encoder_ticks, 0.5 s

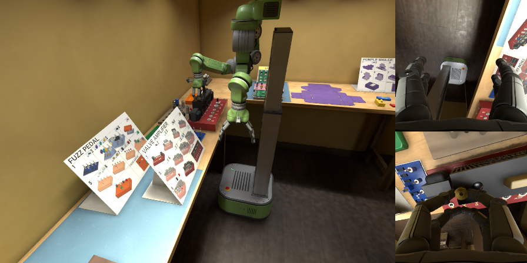R joints -49 -11 73 50 120 150 -91, 357 128 187, -4 1 -100, -20 -98 0, 17, tips 18 -16 145, 18 17 145, -18 5 141, -18 -5 140. L joints 96 -29 89 54 118 151 -151, 45 574 203, 0 0 -100, 99 12 0, 126, tips 18 74 147, 18 -74 147, -18 -74 147, -18 74 147. Torso joints 840. Base. Camera -44 1382 722, 28 -81 -51, -95 -30 -4
1496,1925,2882,2618,3412,3758,1008,17,18,-16,145,18,17,145,-18,5,141,-18,-5,140,3136,1721,3055,2665,3389,3762,327,126,18,74,147,18,-74,147,-18,-74,147,-18,74,147,840,0,0,2048

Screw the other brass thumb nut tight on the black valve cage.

1497,1985,2813,2655,3405,3764,1776,2,19,-4,141,18,1,139,-18,1,140,-18,-1,140,3137,1714,3084,2645,3384,3767,323,126,18,74,147,18,-74,147,-18,-74,147,-18,74,147,833,0,0,2048
